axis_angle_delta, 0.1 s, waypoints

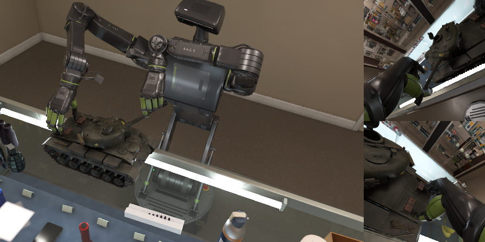R 503 -327 111, 1 1 -100, 100 -2 1, 68, tips 15 5 124, 21 88 125, 4 88 125, -12 89 122, -27 90 109. L 394 -61 195, 0 15 -99, -100 -7 -1, 31, tips 15 -15 125, 15 -78 125, 6 -43 74, -10 -40 66, -21 -39 59. Camera 1155 218 855, -74 -16 -65, -31 94 13

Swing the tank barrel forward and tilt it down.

right position: -0.1 -0.1 -0.9; rotation: -0.23 0.97 -0.01 0.9; gripper: 6.8; thumb: 0.0 0.0 0.0; index: 0.0 0.1 0.1; middle: 0.0 0.0 0.0; ring: 0.0 0.0 0.0; little: 0.0 0.1 0.0
left position: 4.6 4.2 -0.6; rotation: -0.60 0.14 0.79 0.2; thumb: 0.0 0.0 -0.1; index: 0.0 0.0 0.0; middle: 0.0 0.0 0.0; ring: 0.0 -0.1 0.1; little: 0.0 0.0 0.0
